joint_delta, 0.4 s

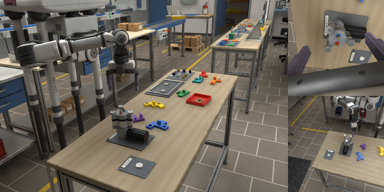R joints 79 98 -73 135 107 -96 115, 560 -58 236, 0 -1 -100, 84 55 0, 110. Torso joints 690. Base. Camera 1315 -788 628, -60 70 -39, 76 64 -4

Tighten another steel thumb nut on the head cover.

R504501506510509500508500 B500500500
